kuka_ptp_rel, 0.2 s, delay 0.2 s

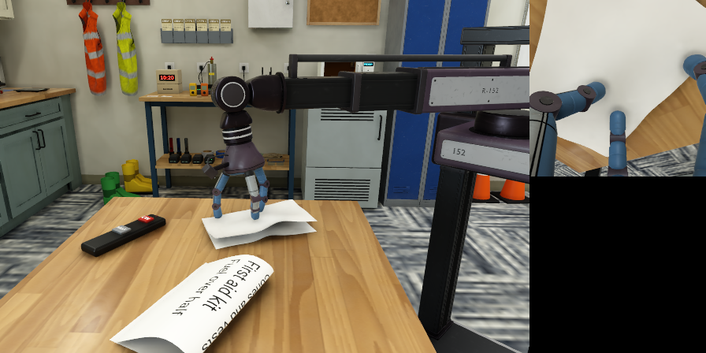R joints 28 128 128 5 -99 87, 639 -293 932, -10 14 -98, -42 -90 -9, 66, tips 0 -23 147, 66 38 147, -20 11 147. Torso joints 694. Camera 1148 289 1260, -65 -69 -31, -73 68 1

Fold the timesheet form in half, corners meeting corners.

GRIP(65.1)
SET_torso({t1 -4.5})
